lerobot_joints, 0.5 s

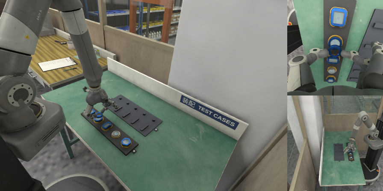R joints 4 31 -10 141 31 11 -28, 377 -77 59, 0 0 -100, 94 -35 0, 34, tips 0 -31 158, 30 111 167, 0 27 160, -30 111 167. Torso joints 828. Base. Camera -180 -493 685, 78 22 -58, 31 -95 6
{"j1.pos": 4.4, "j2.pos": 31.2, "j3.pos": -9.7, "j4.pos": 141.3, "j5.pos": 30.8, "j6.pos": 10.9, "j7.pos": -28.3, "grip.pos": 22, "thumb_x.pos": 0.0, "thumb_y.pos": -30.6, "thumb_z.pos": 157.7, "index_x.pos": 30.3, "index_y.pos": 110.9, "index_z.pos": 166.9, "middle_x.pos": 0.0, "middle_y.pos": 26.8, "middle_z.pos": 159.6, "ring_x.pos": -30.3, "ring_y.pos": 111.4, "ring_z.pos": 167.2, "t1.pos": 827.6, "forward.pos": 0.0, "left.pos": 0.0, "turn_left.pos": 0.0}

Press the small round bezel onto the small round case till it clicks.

{"j1.pos": 26.6, "j2.pos": 31.6, "j3.pos": -7.3, "j4.pos": 141.1, "j5.pos": 24.4, "j6.pos": 9.7, "j7.pos": -41.3, "grip.pos": 13, "thumb_x.pos": 0.0, "thumb_y.pos": -28.5, "thumb_z.pos": 156.9, "index_x.pos": 30.3, "index_y.pos": 110.6, "index_z.pos": 167.1, "middle_x.pos": 0.0, "middle_y.pos": 23.7, "middle_z.pos": 158.5, "ring_x.pos": -30.3, "ring_y.pos": 111.5, "ring_z.pos": 167.1, "t1.pos": 827.6, "forward.pos": 0.1, "left.pos": 0.0, "turn_left.pos": 0.0}
